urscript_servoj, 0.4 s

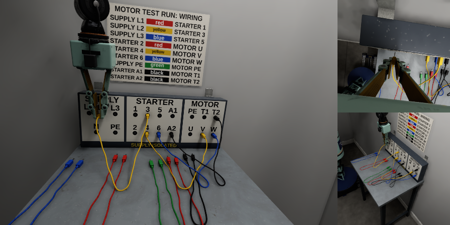R joints 21 34 122 18 18 -62, 663 -203 169, 12 6 -99, 41 -91 0, 12. Torso joints 201. Base. Camera 155 -617 337, 93 27 -24, 29 -95 7
servoj([0.3590, 0.6018, 2.1352, 0.3122, 0.3221, -1.0739])
rq_move(238)
set_torso([0.201])
set_base([0.000, 0.000, 0.0000])

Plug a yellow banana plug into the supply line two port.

servoj([0.3417, 0.6090, 2.1181, 0.3173, 0.3208, -1.0609])
rq_move(254)
set_base([0.000, 0.000, 0.0002])
